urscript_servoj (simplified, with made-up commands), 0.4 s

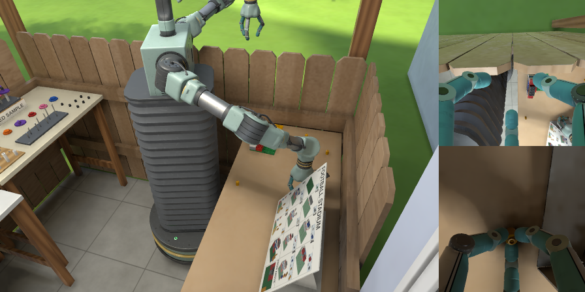R joints 73 39 -111 63 -114 72 -32, 543 -378 24, -4 -12 -99, -75 -66 10, 10, tips 0 -14 146, 11 6 146, -11 6 147. L joints 110 54 -75 117 -122 146 21, 381 270 477, -1 0 -100, 99 17 -1, 60, tips 0 38 146, 33 -19 147, -33 -19 147. Torso joints 483. Base. Camera 247 -1236 1014, -3 77 -64, 100 -1 -5
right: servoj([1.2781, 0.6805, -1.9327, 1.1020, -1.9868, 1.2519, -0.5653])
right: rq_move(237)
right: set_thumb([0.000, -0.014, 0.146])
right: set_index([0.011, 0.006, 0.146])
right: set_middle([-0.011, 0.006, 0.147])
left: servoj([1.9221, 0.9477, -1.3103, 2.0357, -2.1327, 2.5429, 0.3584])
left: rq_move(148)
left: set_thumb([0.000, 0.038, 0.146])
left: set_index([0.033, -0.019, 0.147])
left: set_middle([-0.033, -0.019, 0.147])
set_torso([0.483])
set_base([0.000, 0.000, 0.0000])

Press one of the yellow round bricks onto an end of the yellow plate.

right: servoj([1.3250, 0.7031, -1.9438, 1.1731, -2.0030, 1.2891, -0.5384])
right: rq_move(255)
right: set_thumb([0.000, -0.001, 0.140])
right: set_index([-0.005, -0.003, 0.136])
right: set_middle([0.005, -0.004, 0.136])
left: set_thumb([0.000, 0.037, 0.146])
left: set_index([0.033, -0.019, 0.146])
left: set_middle([-0.033, -0.019, 0.146])
set_base([0.000, 0.000, -0.0001])
